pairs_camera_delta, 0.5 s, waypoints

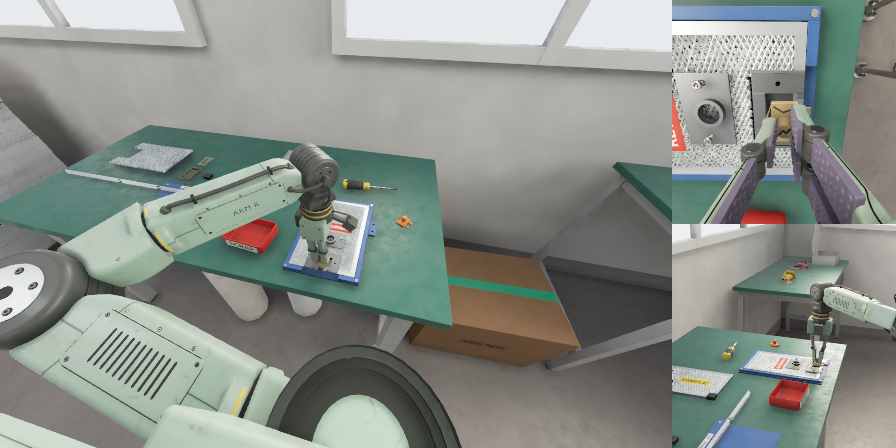R -39 72 570, 0 68 73, -24 71 -66, 12. Base. Head 13 47. Camera 530, 0 -68 -73

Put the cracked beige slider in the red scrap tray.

position x=-100 y=-50 z=+20 rotation rx=-0.1 ry=-0.1 rz=-0.2 grip=-4 | base forward=+0 left=+0 turn_left=+0.0
